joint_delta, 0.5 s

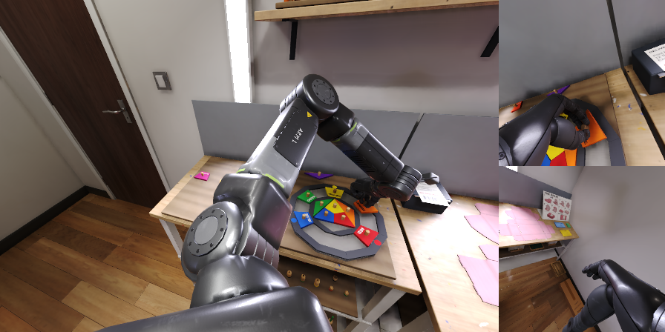R joints 20 128 27 92 125 -90 17, 314 -386 552, 0 0 -100, 100 0 0, 96, tips 15 -12 123, 21 106 124, 4 106 125, -13 107 122, -28 104 102. L joints -59 131 29 95 68 -67 136, 501 462 66, 12 -1 -99, -14 -99 -1, 5, tips 15 -37 125, 24 -56 125, 6 -58 126, -10 -41 62, -21 -39 57. Torso joints 276. Base. Head 79 36. Camera 34 86 581, 12 80 -59, 98 -19 -5

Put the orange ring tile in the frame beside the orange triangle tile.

L488490507480526528457495t501497499i500502499m500502499r500500500l500500500 B500500500
